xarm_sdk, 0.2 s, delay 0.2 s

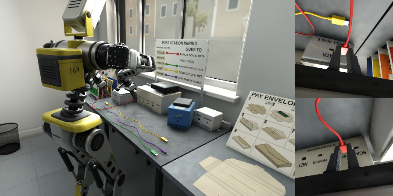R 521 17 842, 45 -20 -87, 41 91 0, 15. L 467 248 842, 45 -20 -87, 40 92 0, 15. Base. Camera -534 -700 1248, 82 47 -31, 50 -86 2
right.set_servo_cartesian([521.1, 17.0, 842.2, 179.8, 29.3, 155.6])
right.set_gripper_position(113)
left.set_servo_cartesian([467.5, 247.6, 842.4, -179.9, 29.3, 156.5])
left.set_gripper_position(113)
base.move(0.0, 0.0, 0.0)

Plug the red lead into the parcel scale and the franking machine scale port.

right.set_servo_cartesian([545.7, 35.5, 819.7, 179.7, 28.8, 156.0])
right.set_gripper_position(0)
left.set_servo_cartesian([470.6, 216.0, 820.3, -180.0, 27.8, 156.4])
left.set_gripper_position(0)
base.move(-0.1, 0.0, 0.0)
